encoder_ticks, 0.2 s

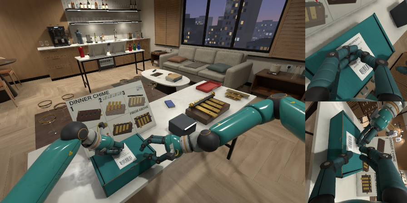R joints 78 68 -76 130 3 -33 97, 504 -28 935, 62 69 -36, 46 4 88, 14, tips 0 -16 145, 12 15 146, -12 15 146. L joints 77 43 -40 86 -103 73 -74, 606 54 898, 22 -51 -83, -56 -77 32, 0, tips 0 7 144, 12 -4 146, -12 -2 143. Torso joints 433. Base. Camera 163 134 1366, 75 -45 -49, -53 -85 -4
2940,2825,1187,3523,2080,1675,3154,14,0,-16,145,12,15,146,-12,15,146,2919,2538,1587,3021,878,2883,1212,0,0,7,144,12,-4,146,-12,-2,143,433,0,0,2048

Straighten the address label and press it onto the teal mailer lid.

2927,2921,1200,3527,2088,1768,3163,14,0,-16,145,12,15,146,-12,15,146,2894,2557,1588,3084,870,2884,1249,0,0,7,144,12,-4,145,-12,-6,145,433,0,0,2048
